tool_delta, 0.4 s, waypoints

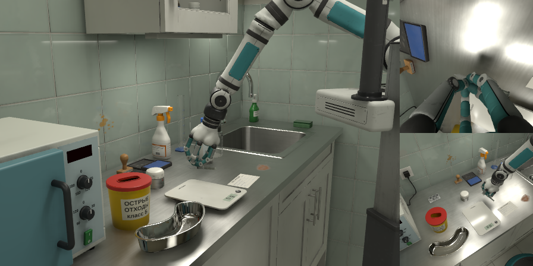R -17 428 1347, -33 93 12, 24 21 -95, 0, tips 0 1 144, 10 -1 148, 1 11 140, -8 7 142, -11 -4 141. Camera 490, 0 23 97, 100 1 0

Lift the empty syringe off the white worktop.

R531489527500508499508t500517487i467508472m493482487r514485485l518506486
